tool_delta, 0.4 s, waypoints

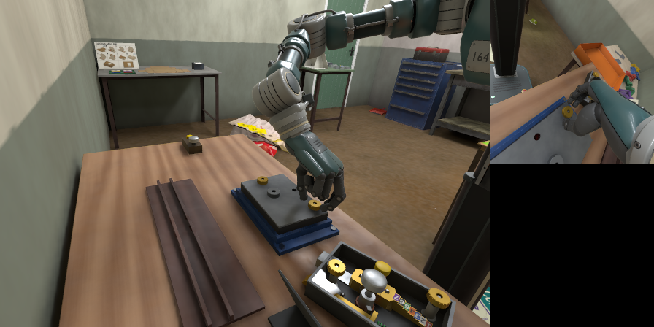R 154 294 442, 0 100 -1, 78 0 -62, 32, tips 15 23 124, 23 70 125, 6 70 125, -10 40 66, -22 39 59. Base. Camera 361, 2 45 89, 100 -4 0

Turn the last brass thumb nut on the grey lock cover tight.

R500501500500501395499t500500499i500500500m500500500l500500499 B500500500
